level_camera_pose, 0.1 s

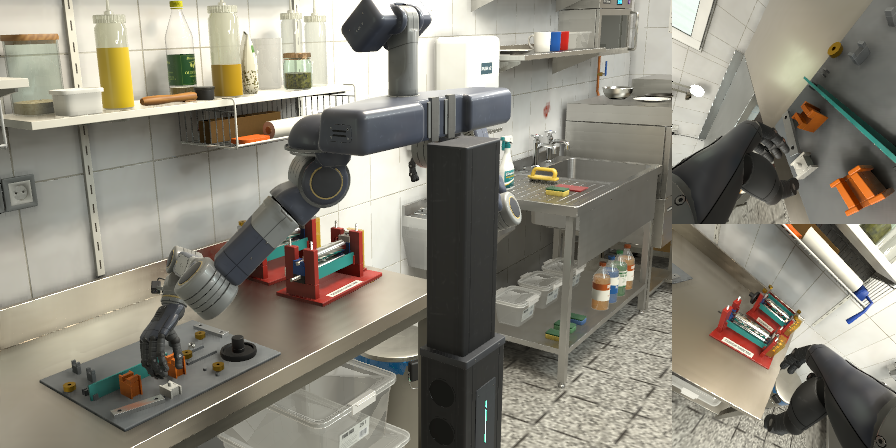R 248 407 1988, 0 100 0, -76 0 65, 70, tips 15 4 124, 24 89 126, 6 89 125, -10 41 65, -22 39 59. L -392 701 1429, 26 95 -18, 65 -3 76, 38, tips 14 -20 125, 21 -73 125, 4 -73 125, -12 -74 122, -28 -76 109. Base. Camera 768, -1 26 97, 100 3 0
R562602747500600500424500565070t500500500i500500500m500500500r500500500l500500500 L402675607526595482565497576038t500500500i500500500m500500500r500500500l500500500 B500500500

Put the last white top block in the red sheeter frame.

Rr500500499 L402677607526595482565497576038i500499500l501500500
